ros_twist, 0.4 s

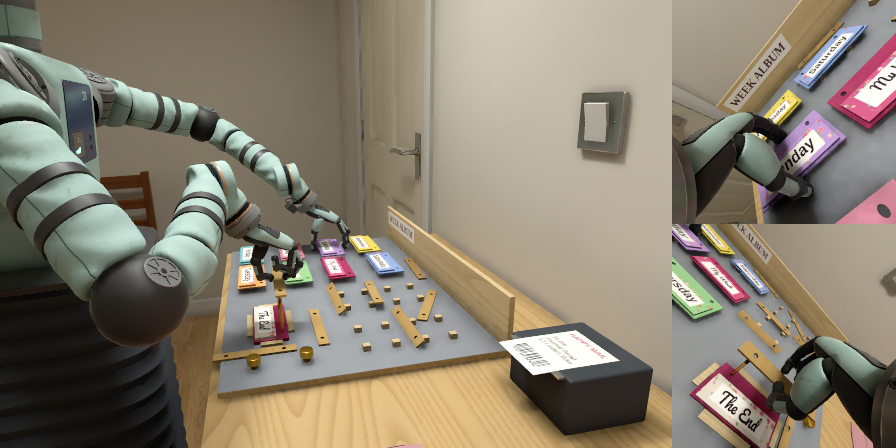R 379 -130 91, -2 2 -100, 99 -11 -2, 5, tips 15 25 91, 15 51 92, 4 35 53. L 566 212 29, 0 0 -100, -99 11 0, 67, tips 13 1 105, 18 -79 105, 4 -79 105. Base. Camera 271 -861 392, 27 93 -27, 96 -29 -4

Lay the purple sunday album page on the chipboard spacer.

right_twist: {linear: {x: -0.003, y: 0.004, z: -0.015}, angular: {x: 0.00, y: 0.00, z: 0.00}}
right_gripper: {position: 0.000}
right_thumb: {thumb_x: 0.000, thumb_y: 0.000, thumb_z: 0.000}
right_index: {index_x: 0.000, index_y: 0.000, index_z: 0.000}
right_middle: {middle_x: 0.000, middle_y: 0.000, middle_z: 0.000}
left_twist: {linear: {x: 0.000, y: 0.000, z: 0.000}, angular: {x: 0.00, y: 0.00, z: 0.00}}
left_gripper: {position: 0.067}
left_thumb: {thumb_x: 0.000, thumb_y: 0.000, thumb_z: 0.000}
left_index: {index_x: 0.000, index_y: 0.000, index_z: 0.000}
left_middle: {middle_x: 0.000, middle_y: 0.000, middle_z: 0.000}
cmd_vel: {linear: {x: 0.000, y: 0.000}, angular: {z: 0.000}}
